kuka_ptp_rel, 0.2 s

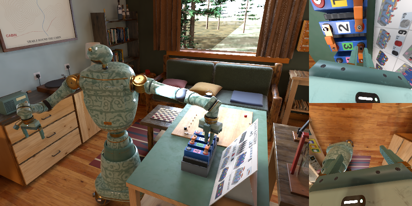R joints 14 52 5 115 164 164 124, 376 -430 47, -9 0 -100, 0 -100 0, 110. L joints 70 74 -39 54 117 -128 -13, 429 685 159, 1 -1 -100, 53 85 0, 16. Torso joints 305. Base. Camera 1380 575 802, -90 -17 -41, -17 98 -2

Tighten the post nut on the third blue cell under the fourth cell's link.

L: PTP_REL {A1 0.93, A2 0.55, A3 -2.15, A4 0.45, A5 0.22, A6 1.18, A7 22.74}
